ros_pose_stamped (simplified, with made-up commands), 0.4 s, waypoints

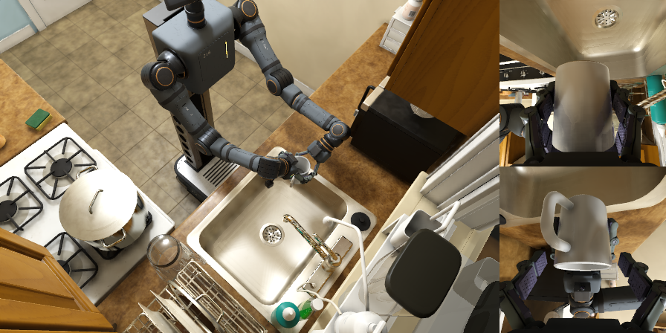R 601 -48 1068, 17 67 -72, -97 25 0, 106. L 599 -53 1020, -19 -76 -62, 97 -24 0, 75. Camera 826 -609 2156, -30 35 -89, 75 66 1
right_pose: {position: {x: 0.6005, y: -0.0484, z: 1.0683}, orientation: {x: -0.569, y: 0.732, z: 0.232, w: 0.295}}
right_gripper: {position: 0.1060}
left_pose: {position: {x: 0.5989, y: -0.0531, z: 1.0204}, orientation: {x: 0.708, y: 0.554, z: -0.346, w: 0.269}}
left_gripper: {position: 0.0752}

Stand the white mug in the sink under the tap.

right_pose: {position: {x: 0.6003, y: -0.0479, z: 1.0270}, orientation: {x: -0.568, y: 0.732, z: 0.232, w: 0.295}}
left_pose: {position: {x: 0.5990, y: -0.0526, z: 0.9797}, orientation: {x: 0.708, y: 0.553, z: -0.345, w: 0.271}}
left_gripper: {position: 0.0653}
